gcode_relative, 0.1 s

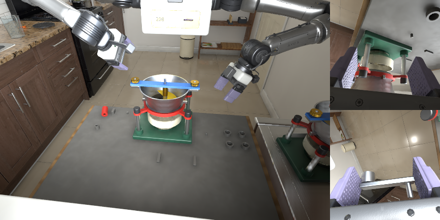R 323 -164 264, -62 35 -70, 71 -15 -69, 80. L 338 212 143, 16 -47 -87, 95 31 0, 80. Base. Camera 1001 64 549, -79 -9 -61, -12 99 0

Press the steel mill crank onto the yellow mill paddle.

T1 G91 G1 X4.6 Y5.8 Z3.5 A-3.1 B0.0 C-2.9 S70.0
